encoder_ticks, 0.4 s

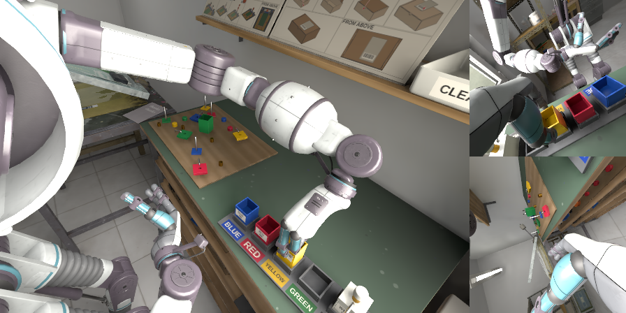R joints -6 44 -32 128 120 -39 37, 224 25 907, -29 82 50, 51 57 -64, 119, tips 21 -14 152, 30 130 154, 6 130 155. L joints 93 -5 -93 76 110 -86 -95, 479 -285 871, -1 0 -100, 99 12 -1, 26, tips 21 -26 153, 22 -88 155, 9 -55 78. Torso joints 494. Base. Camera 171 -463 1395, 45 63 -63, 83 -56 3
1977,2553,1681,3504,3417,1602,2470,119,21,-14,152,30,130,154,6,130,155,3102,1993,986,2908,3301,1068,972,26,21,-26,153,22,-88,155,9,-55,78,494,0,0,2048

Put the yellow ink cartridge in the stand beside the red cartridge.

1977,2553,1681,3504,3417,1602,2470,119,21,-14,152,30,130,154,6,130,155,3093,1992,982,2900,3294,1071,965,11,23,-42,150,24,-72,152,9,-55,78,494,0,0,2048
